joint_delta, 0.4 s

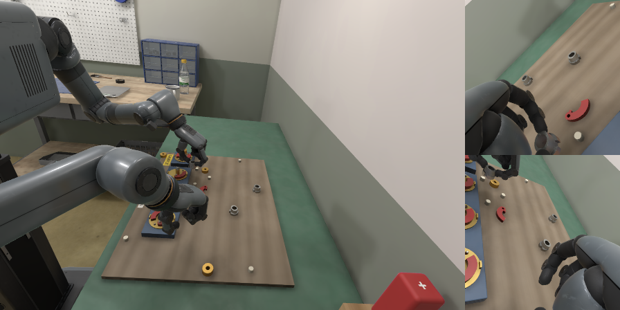R joints 22 64 -40 126 54 -54 12, 502 -145 108, 0 0 -100, 69 72 0, 14, tips 18 25 108, 26 68 109, 6 44 75, -13 40 67. L joints 1 31 -29 126 11 -74 28, 492 145 80, 2 0 -100, -97 26 -2, 8, tips 17 -28 107, 25 -62 109, 6 -44 64, -13 -42 57. Torso joints 743. Base. Camera 558 -513 512, 8 86 -51, 99 -4 10

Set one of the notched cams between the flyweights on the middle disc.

R501498499499498499501500t500501499i500500500m500500500r500500499 L498322316452144310805492t501495498i499507497m500500499r500500500 B500500500
